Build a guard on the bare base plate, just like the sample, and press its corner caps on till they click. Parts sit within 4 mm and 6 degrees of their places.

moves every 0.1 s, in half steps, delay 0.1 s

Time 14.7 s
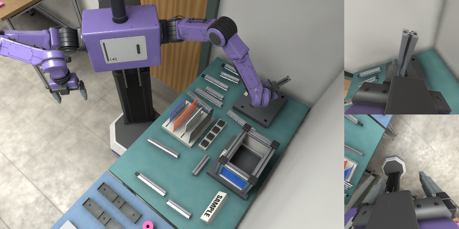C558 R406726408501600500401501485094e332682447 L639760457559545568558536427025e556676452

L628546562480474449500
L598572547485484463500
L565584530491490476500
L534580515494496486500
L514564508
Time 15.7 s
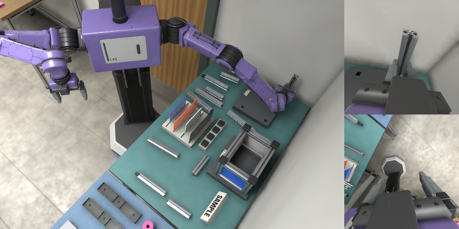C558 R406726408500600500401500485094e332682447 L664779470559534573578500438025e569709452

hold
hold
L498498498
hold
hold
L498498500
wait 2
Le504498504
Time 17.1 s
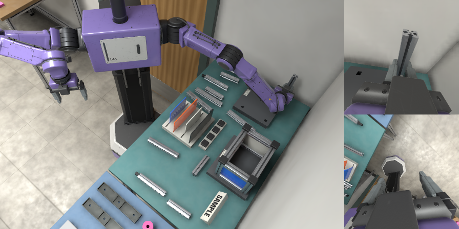C558 R406726408500600500401500485094e332682447 L663780470559534573578500438025e569709452

L498508502
L500510500
L500512502
L498514500
L498514500
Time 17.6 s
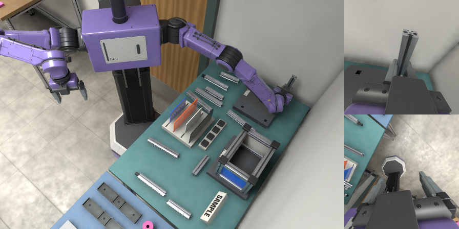C558 R406726408500600500401500485094e332682447 L663782470559534573578500438025e569711452

L498512500
L498512500
L498512500
L498512500
L498512500
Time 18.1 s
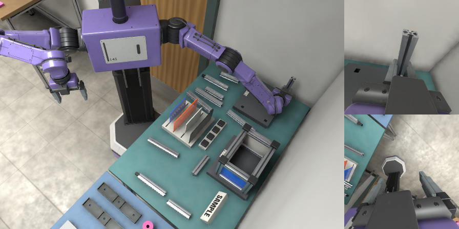C558 R406726408500600500401500485094e332682447 L663785470559534573578499438025e569714452

L498510500
L498508500
hold
hold
L500498500 B500500500
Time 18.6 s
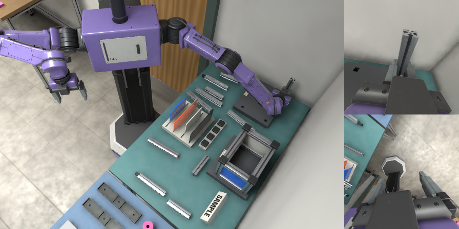C558 R406726408500600500401501485094e332682447 L663786470559533573578499437025e569716452

hold
hold
L498498500
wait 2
L498500500500500500513
hold
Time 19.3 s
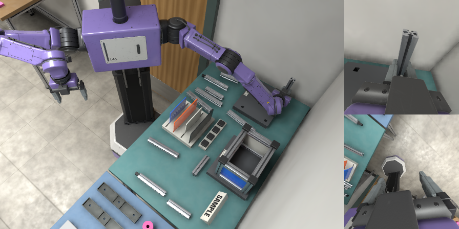C558 R406726408500600500401500485094e332682447 L663786470559534573578500438026e569715452

hold
hold
L500492500
L500470500
L500444500
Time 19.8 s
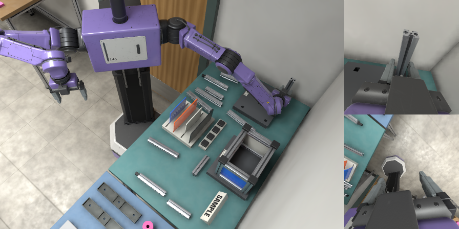C558 R406726408500600500401500485094e332682447 L663785470559534573578500438038e569714452

L500422500
L498408500
L500402500e492420504
L492402508502498502513e488412510
L475404525504498510500
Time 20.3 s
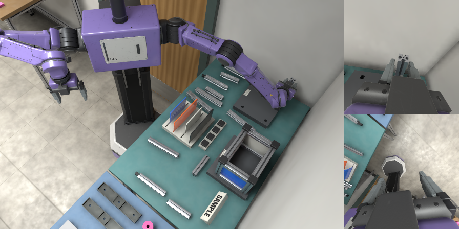C558 R406726408500600500401500485094e332682447 L663767470559534573578500437050e567698452

L450416550507498524500
L423440575510498546500
L405468593514500569500e489386574
L401490593515504585500e503404596
L405504589513508594500e512424608
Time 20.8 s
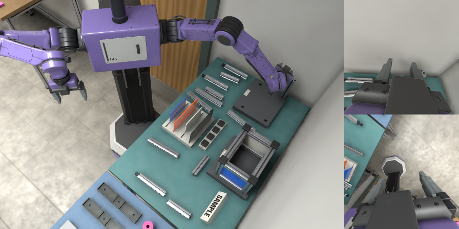C558 R406726408500600501401501485094e332681447 L648755484546547576572530438051e564674463

L409510581509510596500e512442604
L409510579503514598500e501454580
L409510575497516598500e490460554
L409508575493520596500e483466535
L409506573487522594500e483472527
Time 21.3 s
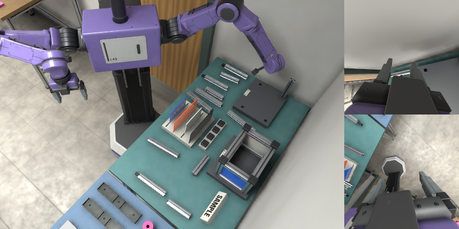C558 R406726408500600500401500485094e332681447 L629757501514567573529568432051e563663478

L409510573481524593500e487478526
L413518573475526591500e495488524
L418532567469528589500e507500522
L424552559463530585500e523518519
L432570548457532583500e541538519
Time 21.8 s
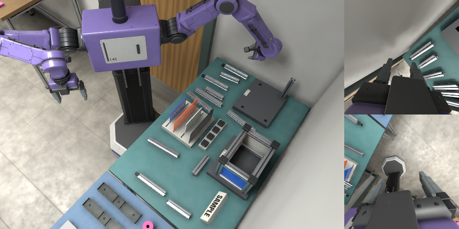C558 R406726408500600500401501485094e332682447 L611762515480577560473555421051e562661484

L447586534453532578500e557560524
L461598523451530572500e567578522
L476608511456526559500e568592514
L486606506465518543500e560594506
L494592500477510523500e544578505
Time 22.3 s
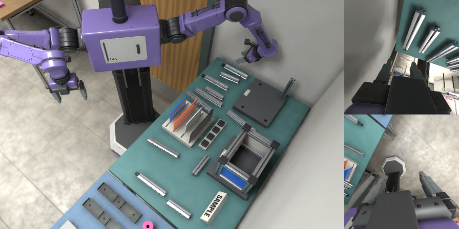C558 R406726408501600500401501485094e332682447 L603782520452577542441507420051e575677487

L496566498
L498536498496502502500
hold
hold
L500500500
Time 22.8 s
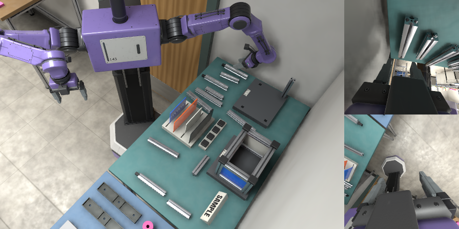C558 R406726408500600500401500485094e332681447 L603791520449577539439500421051e579683488

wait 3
L500518500
L500536500
L500556500
L500562500
L500560500
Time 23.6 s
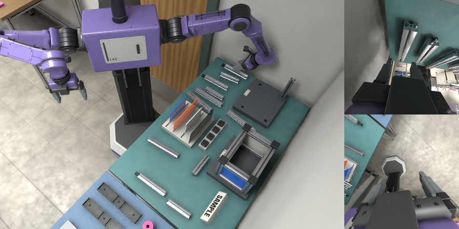C558 R406726408500600500401501485094e332681447 L603797520449577539439500421051e581689490

L498550500
hold
L498514500
L500504500
hold
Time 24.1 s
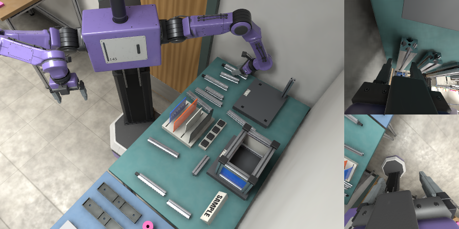C558 R406726408500600500401501485094e332681447 L603804520449577539439500421051e582694491

hold
L500500500500500500460
L500500500500500500460
L500500500500500500460
L500500500500500500490
